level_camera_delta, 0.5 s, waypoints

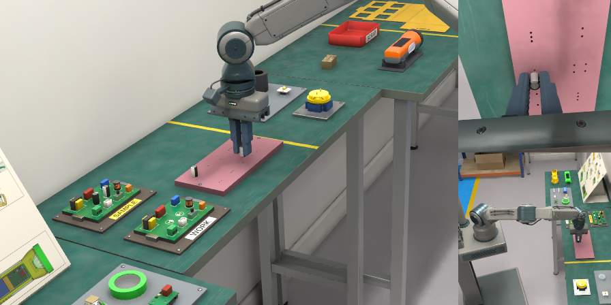R -19 654 1413, 0 100 1, -86 -1 51, 11. Camera 700, -3 42 91, 100 7 0

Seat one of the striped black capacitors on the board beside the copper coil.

R463479439500500500489
